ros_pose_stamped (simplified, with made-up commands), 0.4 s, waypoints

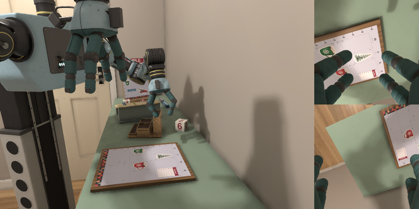R 400 -282 322, 0 0 -100, 0 100 0, 112, tips 19 -66 131, 19 66 131, -19 66 131, -19 -66 131. L 442 75 145, 17 -25 -95, 98 12 15, 38, tips 18 27 131, 19 -27 131, -19 -27 131, -19 27 131. Base. Camera 597 -616 367, -24 94 -26, 97 24 -3
right_pose: {position: {x: 0.4005, y: -0.2823, z: 0.3221}, orientation: {x: 0.000, y: -1.000, z: -0.001, w: 0.001}}
right_gripper: {position: 0.1117}
right_thumb: {thumb_x: 0.0186, thumb_y: -0.0658, thumb_z: 0.1312}
right_index: {index_x: 0.0186, index_y: 0.0657, index_z: 0.1312}
right_middle: {middle_x: -0.0186, middle_y: 0.0657, middle_z: 0.1312}
right_ring: {ring_x: -0.0186, ring_y: -0.0657, ring_z: 0.1312}
left_pose: {position: {x: 0.4421, y: 0.0746, z: 0.1449}, orientation: {x: 0.661, y: 0.735, z: -0.033, w: 0.149}}
left_gripper: {position: 0.0382}
left_thumb: {thumb_x: 0.0183, thumb_y: 0.0274, thumb_z: 0.1309}
left_index: {index_x: 0.0186, index_y: -0.0270, index_z: 0.1313}
left_middle: {middle_x: -0.0186, middle_y: -0.0272, middle_z: 0.1309}
left_ring: {ring_x: -0.0186, ring_y: 0.0265, ring_z: 0.1309}
base: {forward: 0.0000, left: 0.0000, turn_left: 0.000}

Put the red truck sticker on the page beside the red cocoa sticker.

right_pose: {position: {x: 0.4003, y: -0.2816, z: 0.3223}, orientation: {x: 0.000, y: -1.000, z: 0.000, w: 0.000}}
left_pose: {position: {x: 0.3773, y: 0.2231, z: 0.1721}, orientation: {x: 0.799, y: 0.576, z: -0.049, w: 0.166}}
left_gripper: {position: 0.0374}
left_index: {index_x: 0.0186, index_y: -0.0266, index_z: 0.1312}
left_middle: {middle_x: -0.0186, middle_y: -0.0274, middle_z: 0.1308}
left_ring: {ring_x: -0.0186, ring_y: 0.0275, ring_z: 0.1307}
base: {forward: -0.0002, left: 0.0000, turn_left: 0.000}
